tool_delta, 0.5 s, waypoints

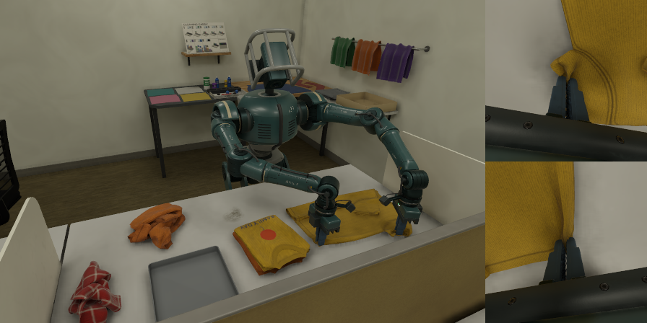R 260 692 757, -1 100 -1, 34 -1 -94, 4. L 549 691 807, 0 100 0, 14 0 99, 4. Base. Camera 706, 0 46 89, 100 0 0

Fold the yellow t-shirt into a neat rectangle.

R501498496499500500499 L501504488503499492499 B500500500
